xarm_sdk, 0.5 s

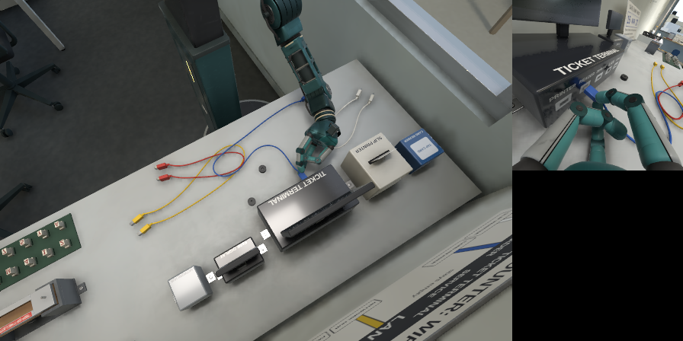R -43 -467 43, -84 -47 -26, -42 88 -23, 18, tips 0 29 103, 5 3 147, -14 8 154. Base. Camera -282 -675 798, 15 34 -93, 86 -50 -5
arm.set_servo_cartesian([-42.8, -466.7, 43.0, -138.8, -69.9, 166.4])
arm.set_gripper_position(101)
arm.move_thumb(0.0, 29.3, 103.4)
arm.move_index(4.7, 2.7, 147.2)
arm.move_middle(-14.4, 8.3, 154.2)
base.move(0.0, 0.0, 0.0)

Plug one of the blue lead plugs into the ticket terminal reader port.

arm.set_servo_cartesian([-41.0, -482.3, 46.1, -137.3, -69.7, 165.8])
arm.set_gripper_position(25)
arm.move_thumb(0.0, 29.3, 106.4)
arm.move_index(-8.7, -4.9, 137.9)
arm.move_middle(-0.5, 0.4, 147.4)
base.move(0.1, 0.0, 0.0)
